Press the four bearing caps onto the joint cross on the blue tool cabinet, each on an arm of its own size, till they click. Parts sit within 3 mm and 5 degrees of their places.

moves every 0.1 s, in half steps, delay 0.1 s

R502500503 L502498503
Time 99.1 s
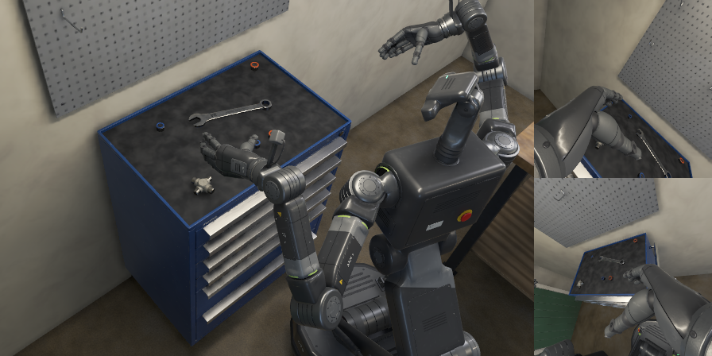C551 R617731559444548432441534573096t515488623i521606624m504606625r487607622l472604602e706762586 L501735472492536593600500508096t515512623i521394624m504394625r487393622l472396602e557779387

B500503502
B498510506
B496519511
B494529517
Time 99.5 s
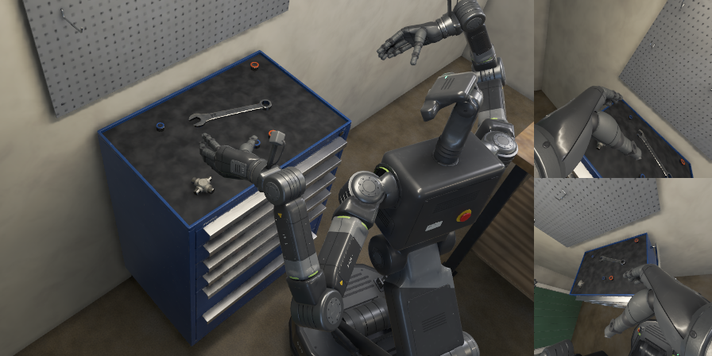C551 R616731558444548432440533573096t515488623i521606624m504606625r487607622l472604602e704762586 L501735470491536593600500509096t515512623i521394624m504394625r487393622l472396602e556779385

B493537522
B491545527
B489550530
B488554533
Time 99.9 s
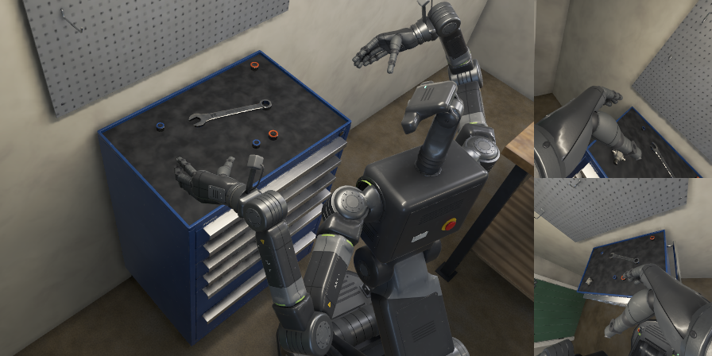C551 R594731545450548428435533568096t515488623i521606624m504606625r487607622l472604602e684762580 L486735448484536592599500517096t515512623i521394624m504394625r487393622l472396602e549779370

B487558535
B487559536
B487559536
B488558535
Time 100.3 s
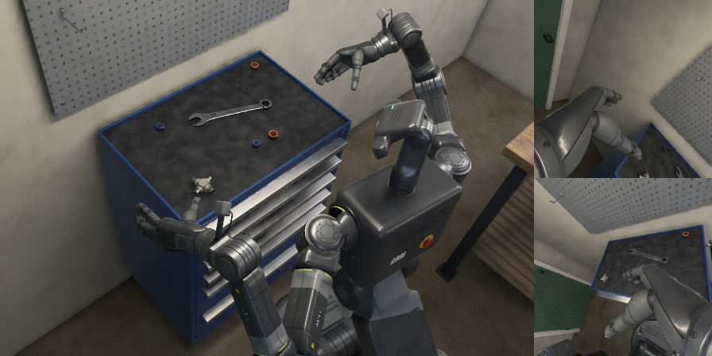C551 R566731523458548423428534560096t515488623i521606624m504606625r487607622l472604602e652762568 L469735415475536590596500527096t515512623i521394624m504394625r487393622l472396602e540779346

B489555533
B490550530
B490544527
B492537523
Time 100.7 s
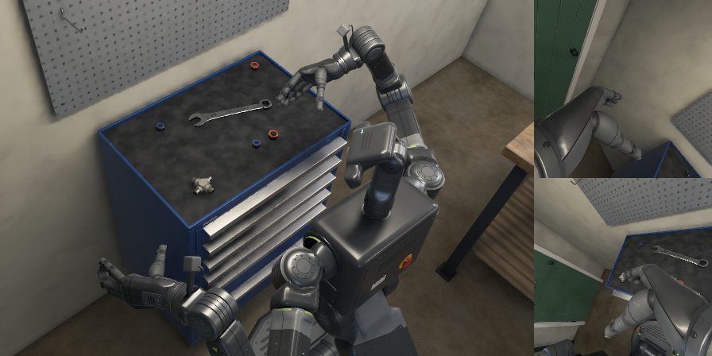C551 R542731500466548419422534553096t515488623i521606624m504606625r487607622l472604602e623762554 L456735384466536587593500537096t515512623i521394624m504394625r487393622l472396602e534779321

B494529517
B496520512
R500500508 B498511506
hold
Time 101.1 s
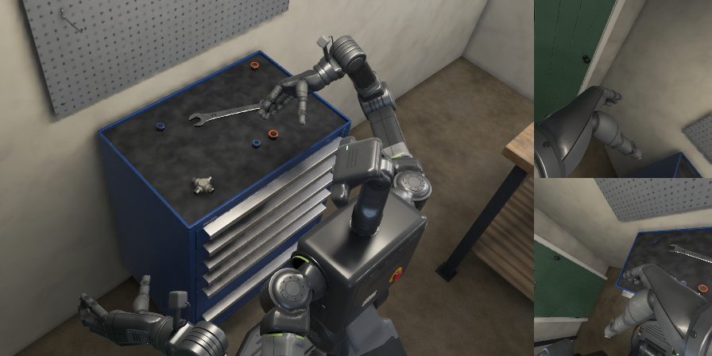C551 R531731489470548418420533549096t515488623i521606624m504606625r487607622l472604602e608762545 L451735368462536585591500541096t515512623i521394624m504394625r487393622l472396602e532779307

hold
hold
hold
hold
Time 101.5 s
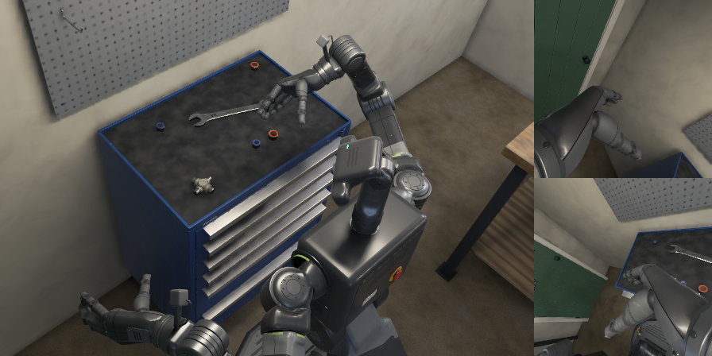C551 R532731490469548418420533549096t515488623i521606624m504606625r487607622l472604602e607762544 L452735369462536585591500541096t515512623i521394624m504394625r487393622l472396602e532779307

hold
hold
hold
hold
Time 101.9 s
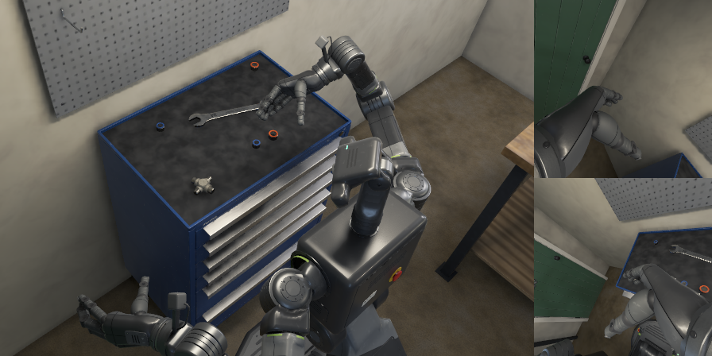C551 R531731489470548418420533549096t515488623i521606624m504606625r487607622l472604602e606762544 L451735368462536585591500541096t515512623i521394624m504394625r487393622l472396602e532779307

E492500
E469499
E436499
E403498
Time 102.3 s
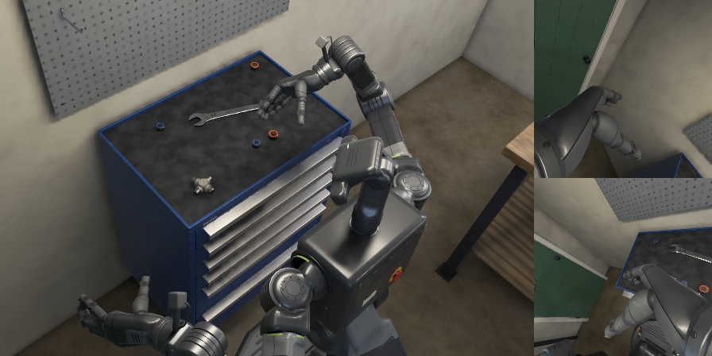C551 R531731489470548418420533549096t515488623i521606624m504606625r487607622l472604602e606762544 L451735368462536585591500541096t515512623i521394624m504394625r487393622l472396602e532779307

E380498
E372498
E380498
E404498
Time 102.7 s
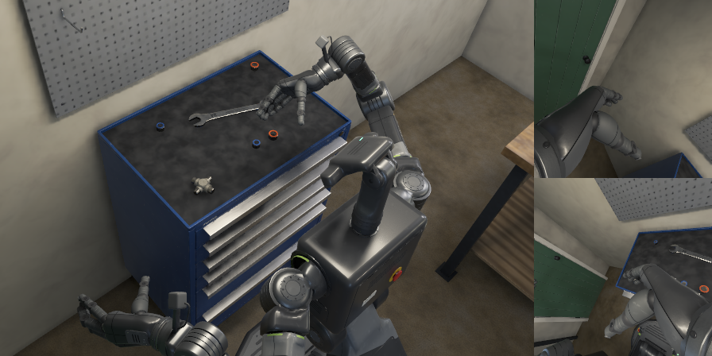C551 R531731489470548418420533549096t515488623i521606624m504606625r487607622l472604602e606762544 L451735368462536585591500541096t515512623i521394624m504394625r487393622l472396602e532779307

E440499
hold
hold
hold
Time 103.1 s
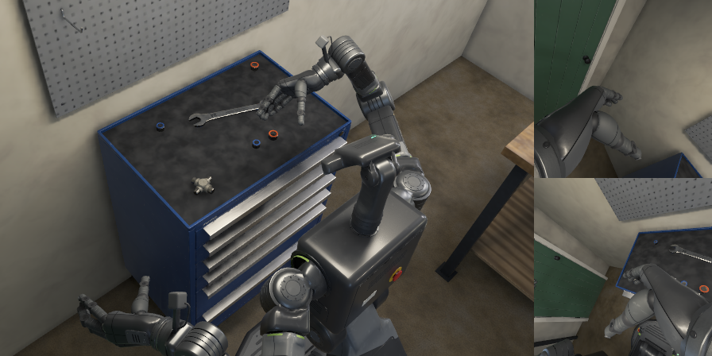C551 R531731489470548418420533549096t515488623i521606624m504606625r487607622l472604602e606762544 L451735368462536585591500541096t515512623i521394624m504394625r487393622l472396602e532779307

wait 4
Lr500501500
Li501500500m501500500r500518501l500505503
Li502500500r501547490l503533506
Lm502500500r502563461l507560489
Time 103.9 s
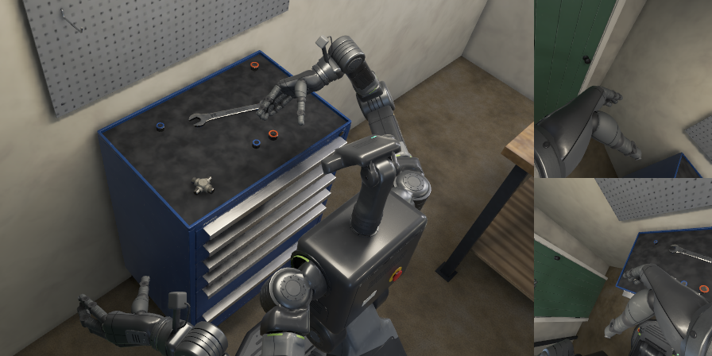C551 R531731489470548418420533549096t515488623i521606624m504606625r487607622l472604602e606762544 L451735368462536585591500541096t515512623i521394624m504394625r487397622l472396603e532779307

Li502500500r502546449l507559460
Lr501520456l502532454
Ll501506468
Lr501500493l500499489
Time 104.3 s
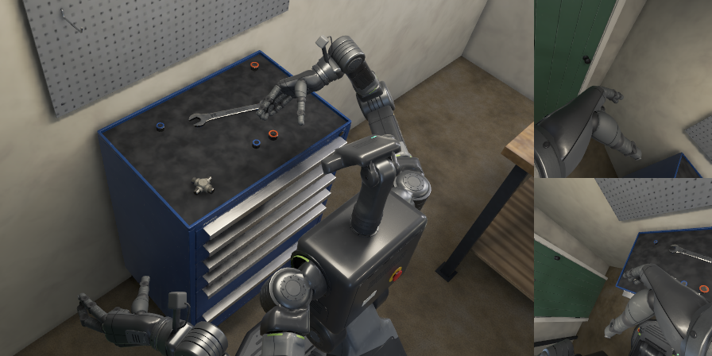C551 R531731489470548418420533549096t515488623i521606624m504606625r487607622l472604602e606762544 L451735368462536585591500541096t515512623i524395624m506394625r489459574l478463572e532779307

Lr501500498l501500498
Ri499500500m500495500r500499500 Ll501500498
Ri497500500m500471496r500482501l500495503 Lr500500499
Ri495500500m501446477r501452490l503467506
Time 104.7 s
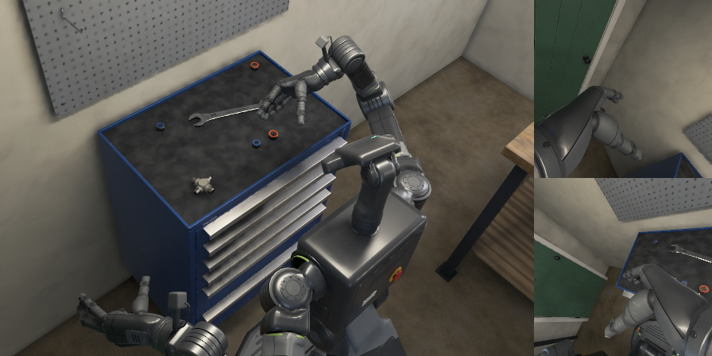C551 R531731489470548418420533549096t515488623i521606624m504605625r487607622l472604602e606762544 L451735368462536585591500541096t515512623i524395624m506394625r490460567l479461561e532779307

Ri495500500m502446460r502437461l507440489
Rm502467455r502454449l507441460
Rm501489470r502480458l502468454
Rr501497482l501494468
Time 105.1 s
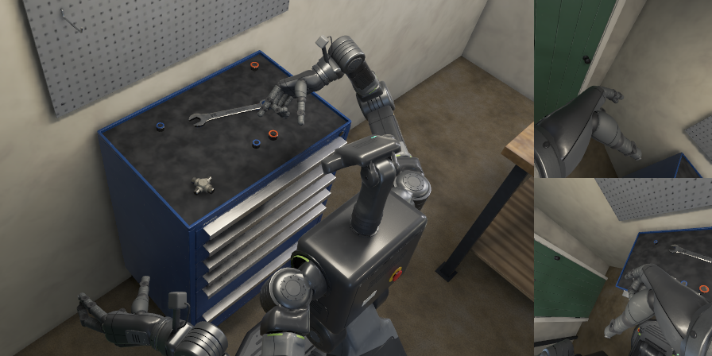C551 R531731489470548418420533549072t515488623i516605624m506546588r489542588l478545593e606762544 L451735368462536585591500541096t515512623i524395624m506394625r490460566l479461560e532779307

Rm500499496l501501491
Rr500501495l501501496
R498500503t500502501i500494502r500501496 Lt500498501i500505501m500502500
R484506505503500502500t500505502 L500498509495504502500t500493501i500511501m500508500
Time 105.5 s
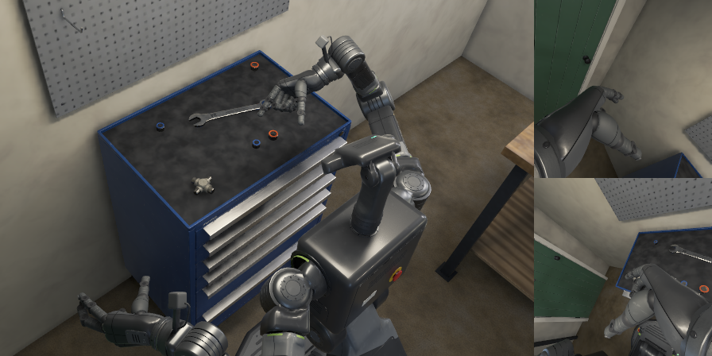C551 R531731489470548418420533549072t515488623i515605624m506543575r490540569l479539562e606762544 L451735368462536585591500541096t515512623i524395624m506394625r490460566l479461560e532779307

R464516507508500502500l500500499 L501500514489510503500t500489501i500514501m500512500
R447538509511498504500i500496501 L502500522483516506500t500488501i500512500m500512500
R437562510513498505500t500514503i500485502m500500498r500500498l500500498 L502500529479522509500t500487500i500511500m500512500
R436578512516500504500t500503501i500498501m500501500r500500499l500499500 L505500532477526512500t500488500i500511500m500512500
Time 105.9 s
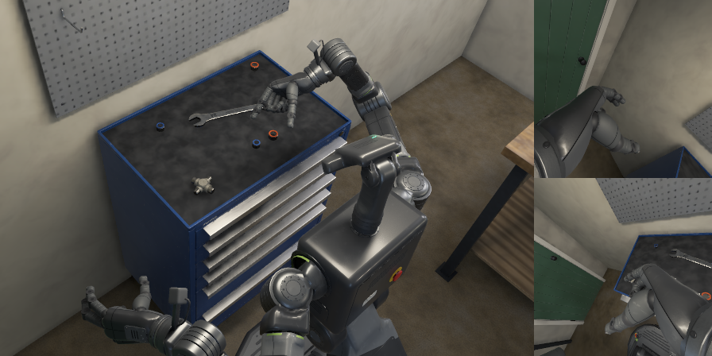C551 R524735489469552420419529550064t515493624i515599626m506543574r490540566l479539560e603763544 L452736370467542585594505535080t515502624i524409626m506405625r490460566l479461560e530779307

R439582511516500504500t500513502i500491502m500500498r500500498l500500499 L506502533477526512500t500488500i500504500m500512500
R440584508515500506500t500494498i500509498m500500501r500500501l500500501 L508502534477526512500t500495500i500504500m500505500
R440586509515500506500 L507502536476528514500t500496500m500504500
R441588510515500506500 L505502535476528514500t500493499i500506499m500503499r500500499l500500499
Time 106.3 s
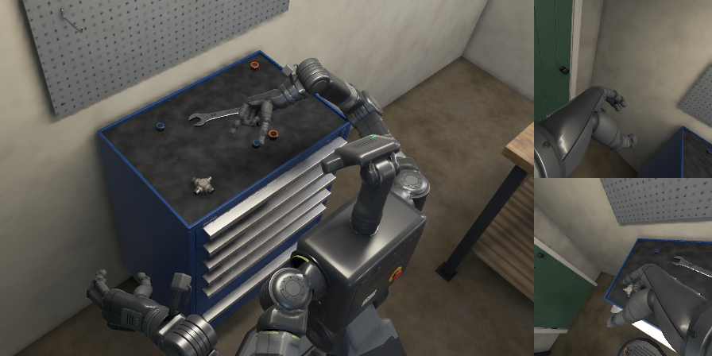C551 R511753491468560426417520553050t515503626i515591628m506543573r490540565l478539559e598772543 L453737377479554582597518514056t515489624i524417626m506418625r490460566l479461560e523778307

R444588510515500506500 L505502535478528515500t499500500i500501500m500502500r499500500
R445592508516500504500t500499500 L507502536479528516500t500494500i500503500m500504500r500500499
R448590507516500504500 L509502537482528515500t500502500i500498500m500499500r500500501
R455590507515500506500 L506502533485526514500t500501500i500499500
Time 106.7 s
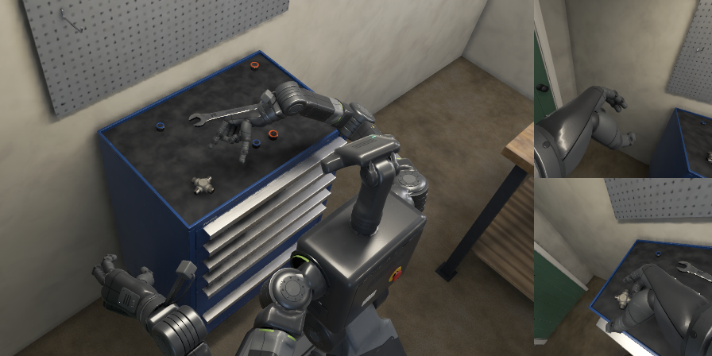C551 R498773493466567434416511554060t515494624i515595627m506543574r490540566l478539560e595783540 L455738384489565575595529489050t515486624i524421625m506421625r490460566l479461559e516777309

R460588505515500506500 L507500529488522514500l500500501
R469574506513500505500e496530491 L506500522491516508500
R481552505510500503500 L506500515494512506500
R494526503 L502498508
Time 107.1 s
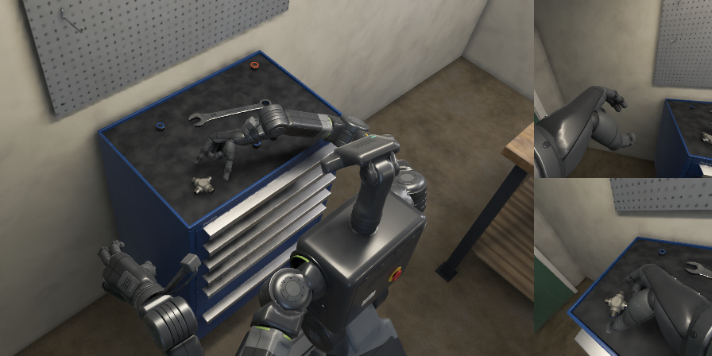C551 R489790494464572440416503554060t515494624i515595627m506543574r490540566l478539560e593791538 L456739389494571570589536472051t515486624i524420625m506420625r490460566l479461560e510776311

R499508502
hold
hold
hold
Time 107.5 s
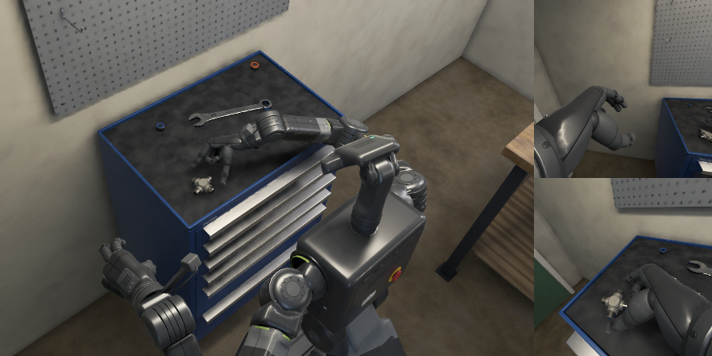C551 R487795494463573442416500554060t515494625i515595627m506543574r490540566l478539560e593793537 L456739390495572569587537468052t515486624i524420625m506419625r490460567l478461560e509776311

hold
L502498504
R501496503
L502496504
hold
L501498503
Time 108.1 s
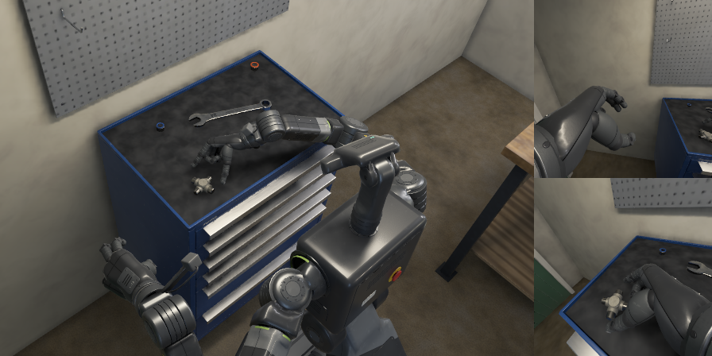C551 R487795494463573442416500554061t515494625i515595627m506543574r490540566l478539560e593793537 L457739391495572569587537468052t515486624i524420625m506419625r490460567l478461560e509776311

hold
R500506500
R498520492
R496532486
R494534485
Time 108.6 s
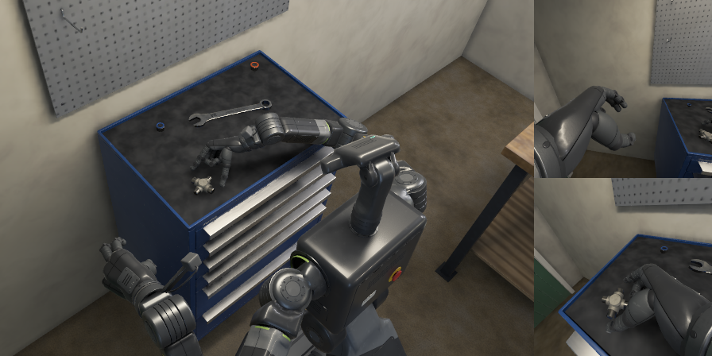C551 R487798493463573442416500554061t515494625i515596627m506543574r490540566l478539560e593794537 L456739391495572569587537468052t515486624i524420625m506419625r490460567l478461560e509776311

R494530490
R497524494
R498518496502500501500t500505500i500502499
R499508497t500510500i500496499
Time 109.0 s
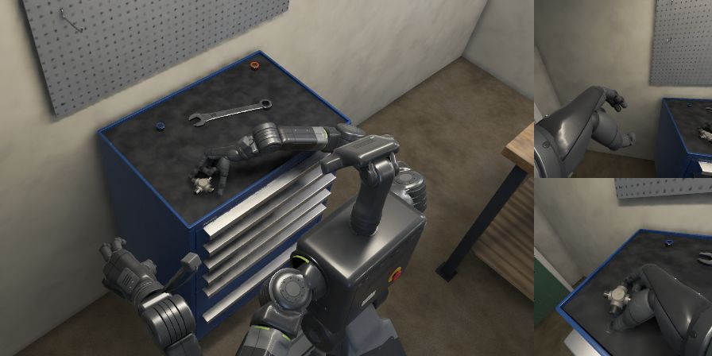C551 R486804491463573442416500554061t515494625i515596627m506543574r490540566l478539560e592798535 L456739390495572569587537468052t515486624i524420625m506419625r490460567l478461560e509776311

R500504500t500511500i500495499
Rt500510500i500507498
Rt500510500
Rt500510500
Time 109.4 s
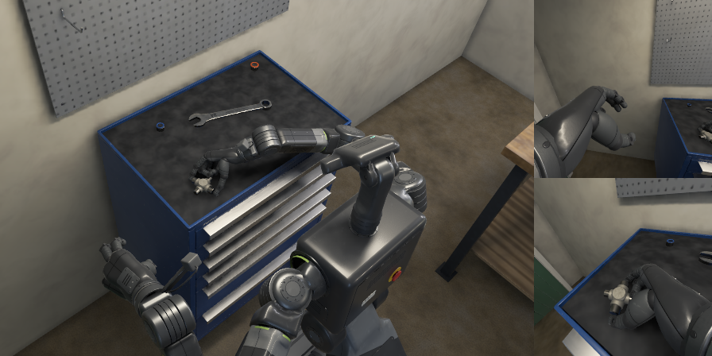C551 R485805490463573443416500554048t515505625i515593626m506543574r490540566l478539560e592799534 L456739391495572569587537468052t515486624i524420625m506419625r490460567l478461560e509776311

Rt500499500i500498501
Rt500503500i500489502m500500499r500500499l501500499
Rt500509499i500482502m500500497r500500497l501500497
Rt501518498i501477501
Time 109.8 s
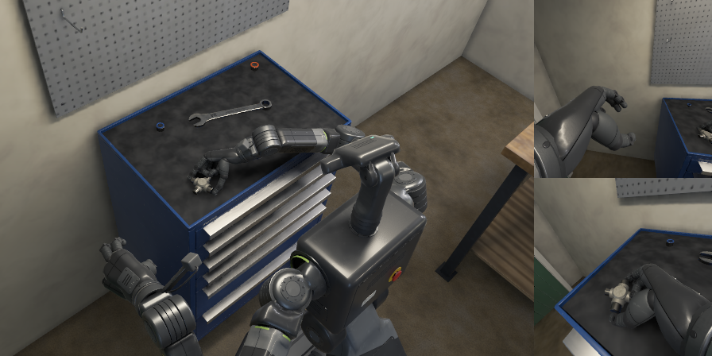C551 R485805490463573443416500554046t515510625i515598626m506543574r490540566l479539560e592799534 L456739390495572569587537468052t515486624i524420625m506419625r490460567l478461560e509776311

Rt501518498i501482501m500500497r500500497
Rt501519497i501481500m500500497r500500497l500500498
Rm500500497l501500498
Rm500500497r500500497l501501498
Rm500500497r500500497l500501498
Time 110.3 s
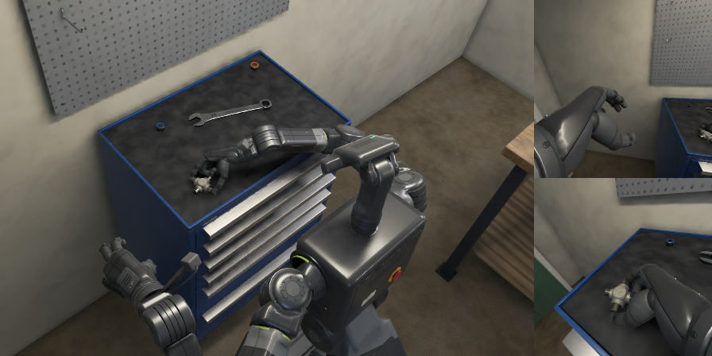C551 R485805490463573443416500554041t515512624i515592626m506544569r490540561l479539555e592799534 L456739391495572569587537468052t515486624i524420625m506419625r490460567l478461560e509776311

hold
Rt501518498m500500497r500501497l500500498
R502488501 L502498505496502502500
R502470501m500500497l500501498 L505498512494508506500
R499450506504498500500 L508498518492514509500
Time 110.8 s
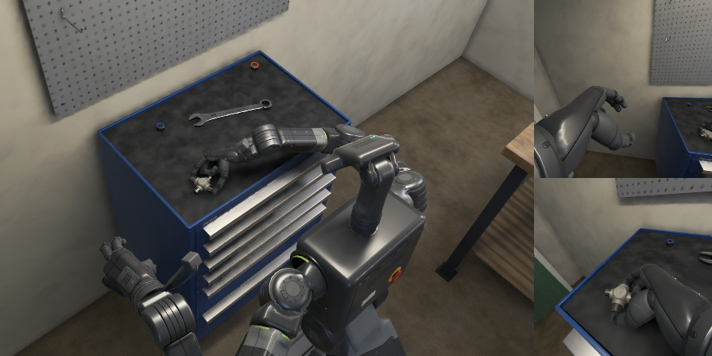C551 R485804490463573443416500554041t514512624i515592626m506544565r490541557l479540553e592799535 L456739391495573568586537466052t515486624i524420625m506419625r490460567l478461560e508776311

R493438512512494500500t503519498m500501498r499501499 L510498526488520514500
R487438518521488500500 L513498535486524517500
R484450525529486498500 L513498537486528520500
R481466530531484497500r500502499 L513498537486528520500
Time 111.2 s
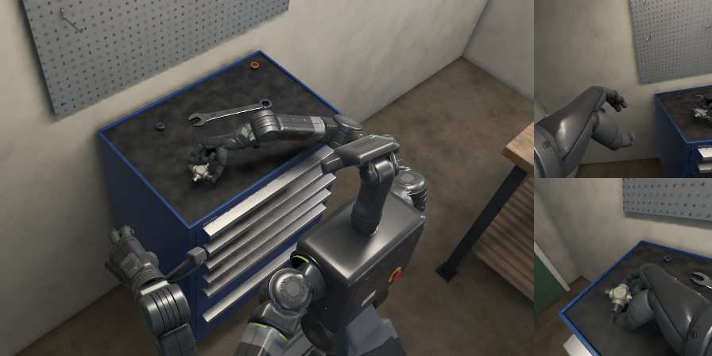C551 R484794492466578448413495550042t514512624i515592626m506544563r490542557l478541552e588790536 L458739396497578563578542452052t515486624i524420625m506419625r490460567l478461560e503774313

R479472534531484497500 L515498538488528521500
R477478537533484498500e479454497 L517498539488530521500
R474480538532484500500e481458496 L517498539490530522500e466494520
R473484540532484500500 L518498538491528520500
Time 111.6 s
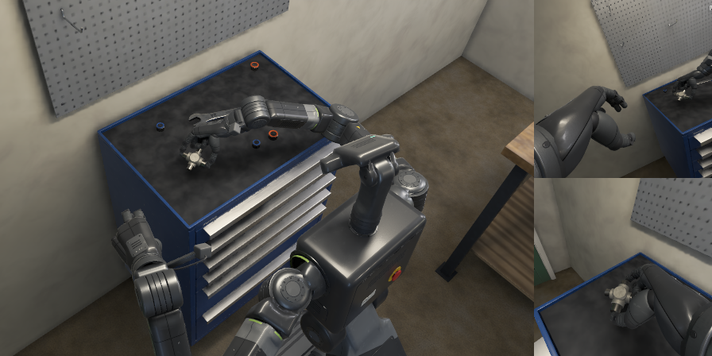C551 R478788501474591467407486535042t514512624i515592626m506545562r490543556l478541551e582780536 L461739405497584555555547431052t515486624i524420625m506419625r490460567l478461560e496772317

R475488541533484498500 L517500539493528521500
R473488540533484498500 L517498539493530521500
R473490540533486498500 L518498538494532519500
R473490540533484498500 L517498539495530520500
